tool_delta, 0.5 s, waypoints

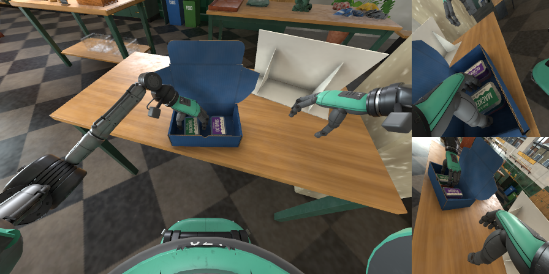R 303 313 276, -8 99 11, -57 -13 81, 76, tips 15 1 124, 21 92 125, 4 93 126, -13 92 121, -27 94 107. L -54 420 350, 1 100 0, -100 1 -8, 76, tips 15 -1 125, 21 -92 125, 3 -92 126, -13 -93 122, -28 -94 107. Base. Head 0 46. Camera 1264, 0 81 58, 100 0 0

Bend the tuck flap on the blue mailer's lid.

R500500500500500500501t500499500i500500500m500500500r500500500l500500500 L497499442500500500499t500500500i500500500m500500500r500500500l500500500 B500500500
